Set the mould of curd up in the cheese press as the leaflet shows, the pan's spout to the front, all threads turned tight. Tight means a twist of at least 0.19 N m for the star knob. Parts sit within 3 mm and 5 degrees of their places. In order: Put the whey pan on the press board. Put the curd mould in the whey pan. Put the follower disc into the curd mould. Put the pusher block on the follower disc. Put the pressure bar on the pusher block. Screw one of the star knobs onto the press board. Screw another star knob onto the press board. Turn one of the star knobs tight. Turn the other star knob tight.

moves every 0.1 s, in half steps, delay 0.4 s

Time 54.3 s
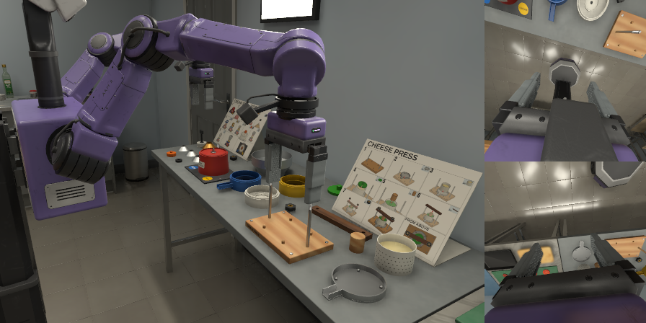C518 R521561396500600500446500584094e452502444 L465556570500600500554500416094e381509579

hold
B504500506
B514500521
R503500503 L501500504 B526501540
B536502555
R510502518 L506508517 B539502560
B536502553
B526501539
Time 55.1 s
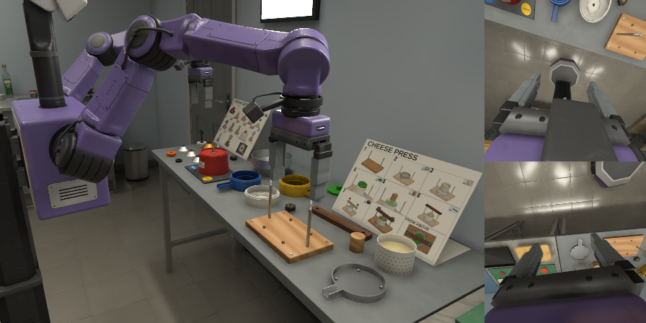C518 R528561406501600501442500581094e458502452 L463555576500600501558500419094e381509582

R491496488 L491494488 B513500519
R490496482 B505500499
R494498481 L496492482 B506500485
L502496491 B513500474
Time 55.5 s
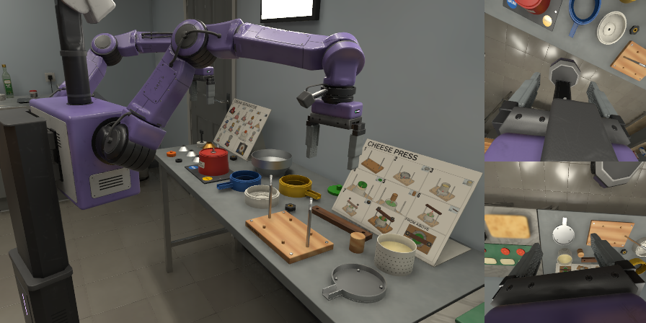C518 R550562441500600499431500572094e471502471 L461557601500600499569500428094e377509591

R505504503 L509504504 B520500464
R508504508 B525499454
L507504504 B530499444
R499500494 B535498435
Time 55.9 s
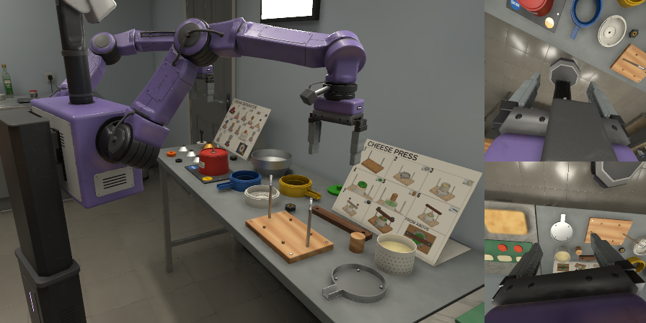C518 R550561438501600500432500573094e475502475 L464555599501600501568500427094e381509595

L500496492 B539498429
B542497422
R502502500 L506502501 B544497419
B546496415
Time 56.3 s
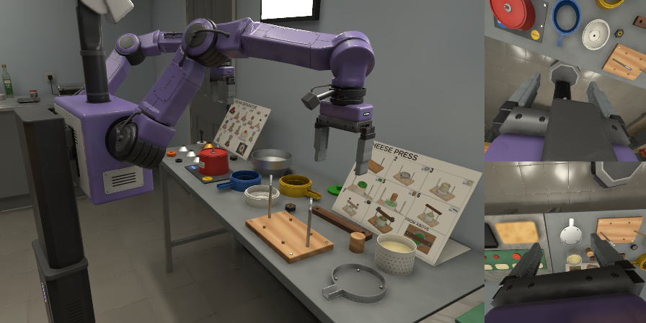C518 R550561422500600500443500582094e480502468 L488556595500600500556500417094e405509601

R500500498 B546496415
B546496414
B546496417
B545496419
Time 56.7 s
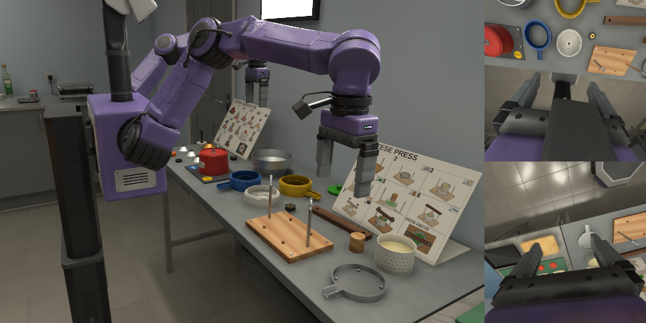C518 R542561397500600500463500593094e485502457 L522557578500600500536500407094e442509603

B542497424
B539497431
L496498501 B535498438
B530498445
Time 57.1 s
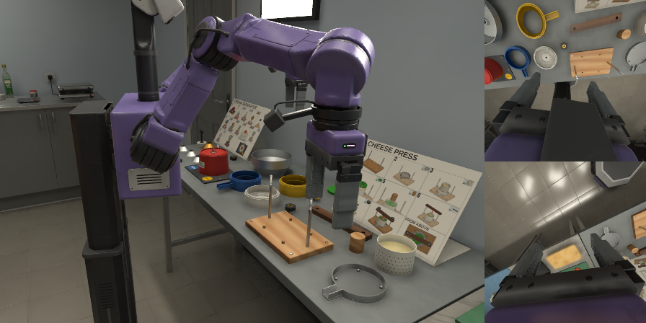C518 R528561371500600500487500599094e487502444 L552556553500600500513500401094e481509596

R498498500 B525498454
R499498502 L497498503 B520499463
B514499475
R501498504 B508499486
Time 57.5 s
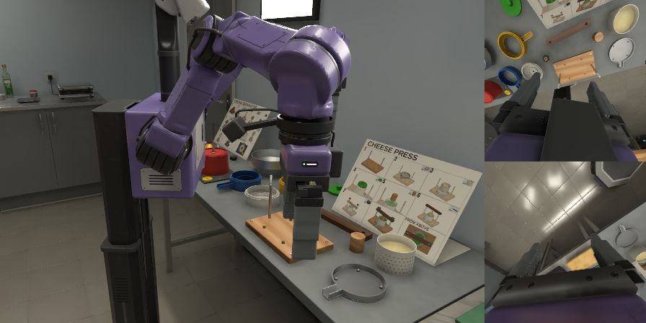C518 R515561355500600500505500600094e487502435 L571557529500600500495500400094e508509585

R501498506 L497500507
hold
hold
hold
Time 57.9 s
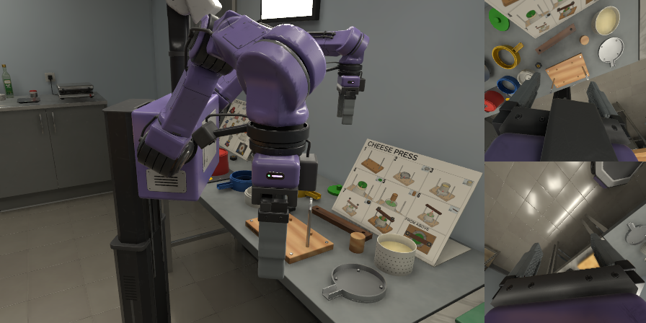C518 R509562349500600500513500599094e487502431 L578557518500600500487500401094e520509579

hold
R501500498
hold
hold
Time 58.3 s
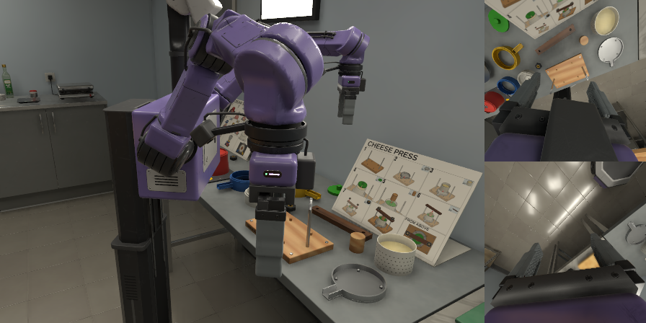C518 R508561350500600500513500599094e487502431 L577556519500600500487500401094e520509579

hold
hold
hold
L505506511500500500460
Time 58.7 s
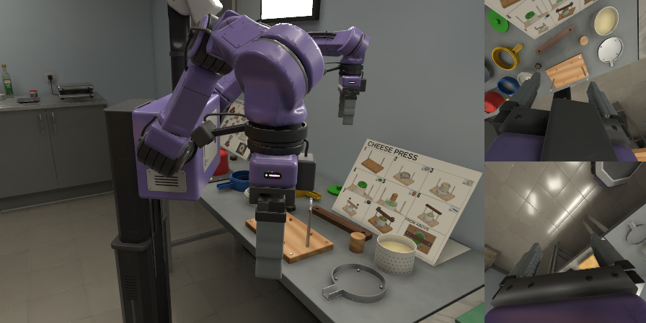C518 R508561349500600500513500599094e487502431 L578556518500600500487500401094e520509579

L508514527500500500460
L517528554500498500460
L523542581500498500477
L530554604500496500500e505520577
L536562619e505528585
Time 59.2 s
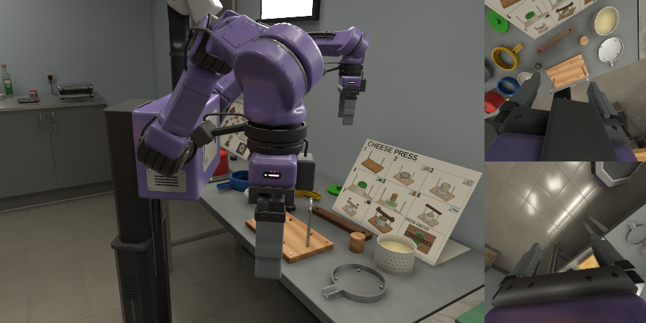C518 R508561349500600500513500599094e487502431 L578557520500600500487500401065e520509580

L537566625500496500500e506534587
L538568627500496500500e502536582
L537568625500496500500e501538576
L538568627500496500500e500542572
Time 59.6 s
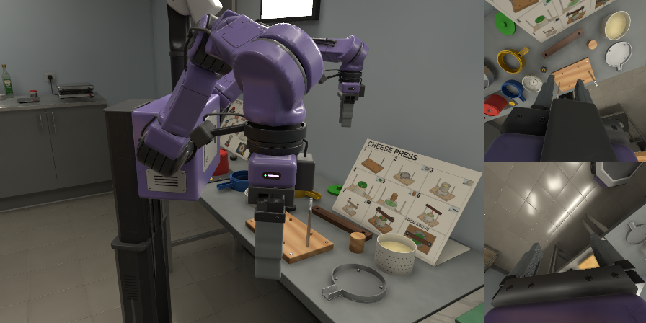C518 R508561349500600500513500599094e487502430 L583565534500600500488500401042e521512591

L538566627500496500500e499544566
L538566627e499544560
L538568627502496500500e500546553
L537568625502496500500e501546549
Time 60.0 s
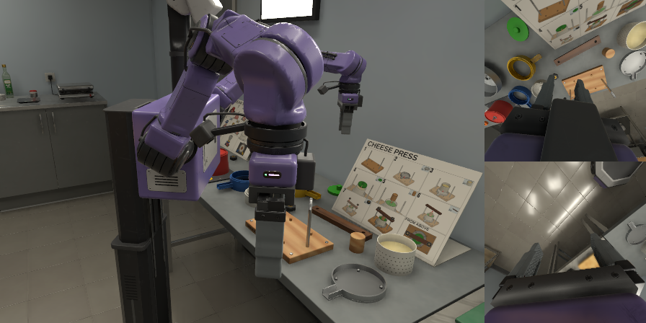C518 R508561349500600500513500599094e487502430 L589576555500600500490500400042e521518604

L537572623502496500500e502550545
L536576621500496500500
L534588611500496500500
L530600602500496500500
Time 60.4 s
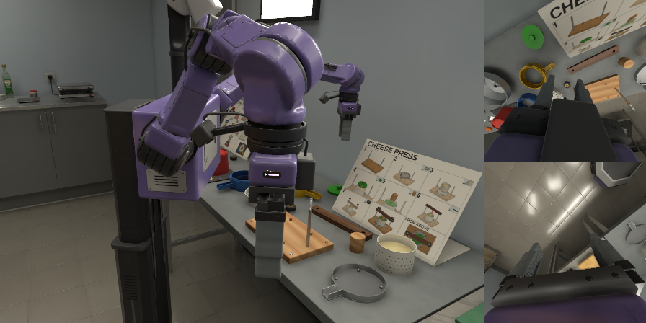C518 R508561349500600500513500599094e487502430 L595587575500600500492500400042e521525613

L526614584502496500500
L520626569501496498500
L516634552501496498500e520562508
L512638542500496498500e521566503
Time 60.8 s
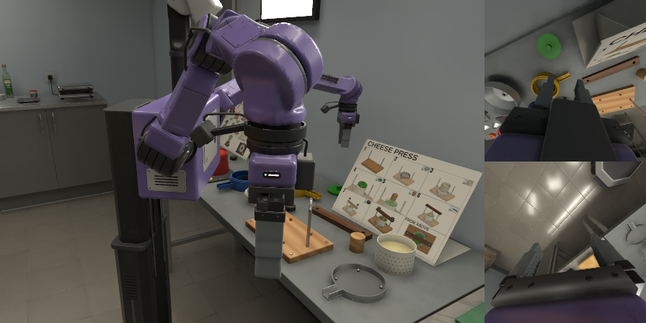C518 R508561349500600500513500599094e487502430 L601600594499600500494499400042e522534619

L509634531e522564497
L507624521e522558491
L505598511e520546489
L503568503e512532491
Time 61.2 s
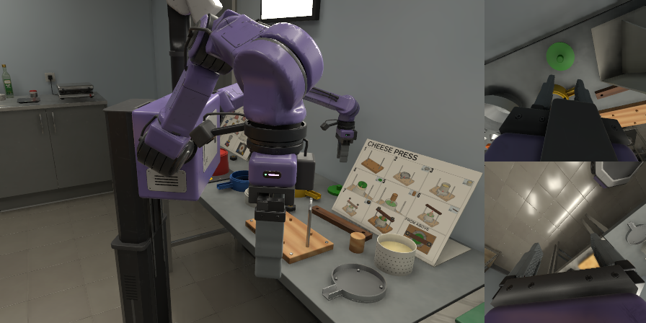C518 R508561349500600500513500599094e487502431 L604619603499600500496500400042e524540620

L500538500
L500516498
hold
hold
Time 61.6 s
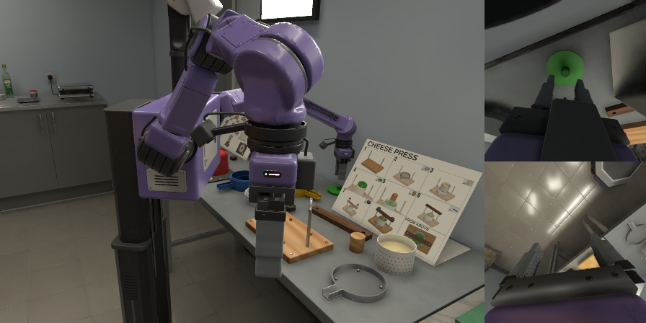C518 R508561349500600500513500599094e487502431 L605639607499600500497500400042e528552618

hold
hold
hold
R500502500
R503512503503494503500
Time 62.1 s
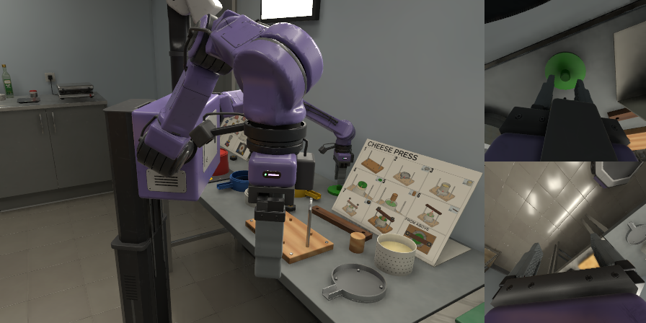C518 R508561349500600500513500599094e487502431 L605641607500600500497500400042e529552618

R507530511506482507500
R513556520509466512500e508508490
R519582530514450517500e509512486
R526606541519434522500e512516479
R530626557524416525500e516522474
R533640570529398526500e520526471
R536648586534382525500e522530470
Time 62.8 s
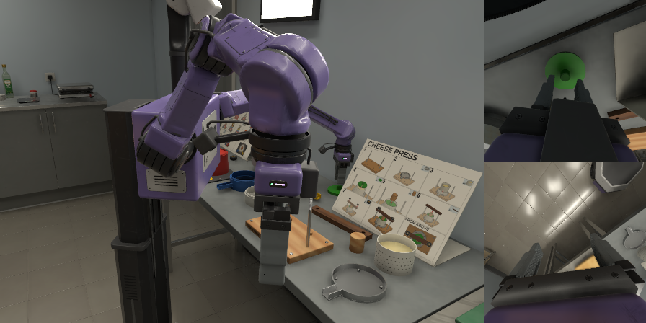C518 R509567351496600503502497600094e488503429 L605641607500600500497500400042e529552618

R541650599540368522500e521532468
R544648611545356518500e521536466
R551640624550346511500e521536466
R557630632552338504500e519538467
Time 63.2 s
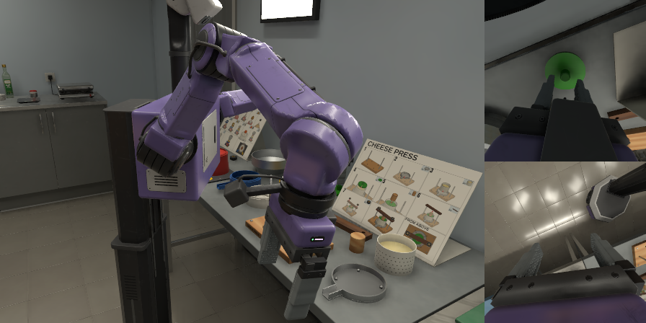C518 R514587360478597510458481589094e491507425 L605641607500600500497500400042e529552618

R568616642555334498500e515536468
R576598651555332489500e513536468
R583578655554334483500e509534469
R588558658550338476500e505532470
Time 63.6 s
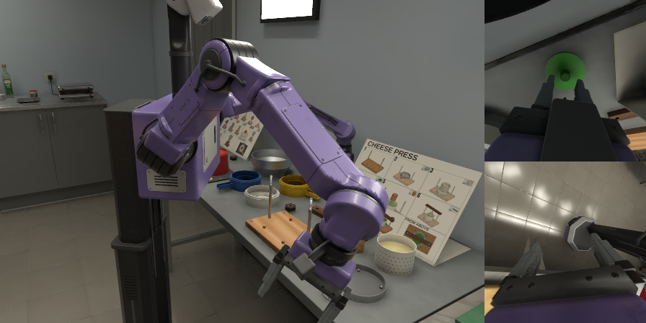C518 R522611378460591509412459524094e495513420 L605641607500600500497500400042e529552618

R592538657547346471500e504530472
R590518652540356468500e500526473
R586500642535370465500e498524476
R577488630529388465500e497520478
